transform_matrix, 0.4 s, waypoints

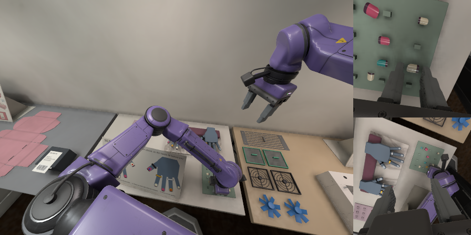R 498 -96 423, 0 0 -100, -71 -71 1, 60. L 340 -87 29, 0 0 -100, -96 -29 0, 28. Base. Camera 124 32 705, 63 27 -73, 40 -92 0
right matrix: 0.708 -0.706 -0.005 0.498 -0.706 -0.708 -0.003 -0.096 -0.001 0.005 -1.000 0.423; gripper: 0.060
left matrix: 0.288 -0.958 0.001 0.340 -0.958 -0.288 0.005 -0.087 -0.004 -0.002 -1.000 0.029; gripper: 0.028
base: 0.000 0.000 0.000

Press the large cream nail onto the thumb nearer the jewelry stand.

right matrix: 0.708 -0.706 -0.005 0.498 -0.706 -0.708 -0.002 -0.096 -0.002 0.005 -1.000 0.423
left matrix: 0.288 -0.958 0.004 0.340 -0.958 -0.288 -0.002 -0.087 0.003 -0.003 -1.000 0.025
